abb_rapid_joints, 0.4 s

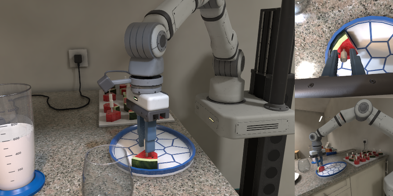R joints -49 45 70 0 64 31, 496 503 65, 1 1 -100, 30 -95 -1, 22. Torso joints 466. Camera 581 1024 323, -16 -95 -28, -99 17 -1
MoveAbsJ [-49.0,45.3,69.7,0.2,64.1,31.4], vmax, fine, tool0;
g_MoveTo 21.9;
Set_torso [466.2];

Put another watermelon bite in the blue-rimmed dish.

MoveAbsJ [-47.1,37.6,76.6,0.3,64.9,29.0], vmax, fine, tool0;
g_MoveTo 27.9;
